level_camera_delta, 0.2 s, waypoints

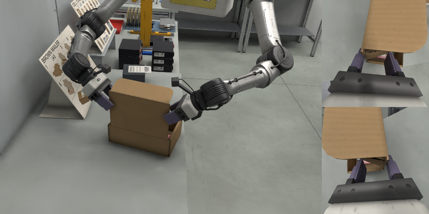R -146 589 958, 72 65 -23, -30 0 -95, 52. L 67 588 888, -72 66 23, 31 0 95, 52. Base. Camera 762, 3 53 85, 100 -5 0

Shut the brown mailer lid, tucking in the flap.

R499500494500501499460 L497500495500500502460 B500500500
